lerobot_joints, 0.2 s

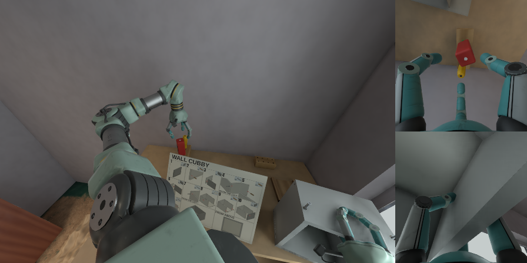R joints 18 22 -36 117 16 -33 30, 556 -22 1058, 81 58 0, 0 0 100, 7, tips 0 -18 145, 3 6 145, -5 7 143. L joints -51 82 63 96 -135 125 127, 311 611 1071, 3 -4 -100, -99 14 -4, 80, tips 0 48 147, 41 -24 147, -42 -24 147. Torso joints 454. Base. Head 57 36. Camera 72 76 1506, 44 68 -59, 84 -55 0
{"right_j1.pos": 18.1, "right_j2.pos": 22.3, "right_j3.pos": -35.7, "right_j4.pos": 117.2, "right_j5.pos": 15.6, "right_j6.pos": -32.5, "right_j7.pos": 30.1, "right_grip.pos": 5, "right_thumb_x.pos": 0.0, "right_thumb_y.pos": -18.4, "right_thumb_z.pos": 144.9, "right_index_x.pos": 3.5, "right_index_y.pos": 6.5, "right_index_z.pos": 145.3, "right_middle_x.pos": -5.3, "right_middle_y.pos": 6.8, "right_middle_z.pos": 143.4, "left_j1.pos": -51.1, "left_j2.pos": 81.9, "left_j3.pos": 63.0, "left_j4.pos": 95.9, "left_j5.pos": -135.3, "left_j6.pos": 124.7, "left_j7.pos": 127.4, "left_grip.pos": 56, "left_thumb_x.pos": 0.0, "left_thumb_y.pos": 47.8, "left_thumb_z.pos": 146.9, "left_index_x.pos": 41.1, "left_index_y.pos": -24.2, "left_index_z.pos": 146.9, "left_middle_x.pos": -41.5, "left_middle_y.pos": -24.1, "left_middle_z.pos": 147.1, "t1.pos": 454.1, "forward.pos": 0.0, "left.pos": 0.0, "turn_left.pos": 0.0, "pan.pos": 56.9, "tilt.pos": 35.9}

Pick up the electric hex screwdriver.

{"right_j1.pos": 18.1, "right_j2.pos": 22.3, "right_j3.pos": -35.7, "right_j4.pos": 117.4, "right_j5.pos": 15.8, "right_j6.pos": -32.8, "right_j7.pos": 30.2, "right_grip.pos": 36, "right_thumb_x.pos": 0.0, "right_thumb_y.pos": 21.5, "right_thumb_z.pos": 113.3, "right_index_x.pos": -36.6, "right_index_y.pos": -21.0, "right_index_z.pos": 87.8, "right_middle_x.pos": 32.7, "right_middle_y.pos": -19.2, "right_middle_z.pos": 92.3, "left_j1.pos": -52.0, "left_j2.pos": 83.1, "left_j3.pos": 61.8, "left_j4.pos": 97.4, "left_j5.pos": -136.6, "left_j6.pos": 124.4, "left_j7.pos": 127.5, "left_grip.pos": 56, "left_thumb_x.pos": 0.0, "left_thumb_y.pos": 48.3, "left_thumb_z.pos": 147.1, "left_index_x.pos": 41.3, "left_index_y.pos": -24.4, "left_index_z.pos": 146.9, "left_middle_x.pos": -41.9, "left_middle_y.pos": -24.2, "left_middle_z.pos": 147.1, "t1.pos": 454.1, "forward.pos": 0.0, "left.pos": 0.0, "turn_left.pos": 0.0, "pan.pos": 56.8, "tilt.pos": 35.9}
